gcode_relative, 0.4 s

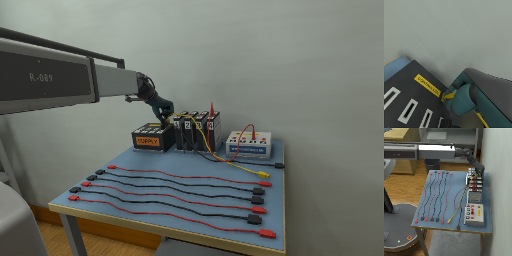R 869 135 99, 3 -18 -98, 99 -12 5, 0, tips 10 42 120, 16 63 122, 7 32 70, -8 29 64, -17 30 57. Base. Camera 1 -329 386, 88 35 -31, 34 -94 -9

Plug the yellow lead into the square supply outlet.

G91 G1 X1.0 Y0.2 Z6.9 A0.1 B1.1 C1.7 S0.0
M100 (thumb) -1.3 -6.1 4.6
M100 (index) -0.6 4.6 3.1
M100 (middle) 0.0 0.2 1.6
M100 (ring) 0.3 -0.7 1.1
M100 (little) -1.0 -0.4 0.6
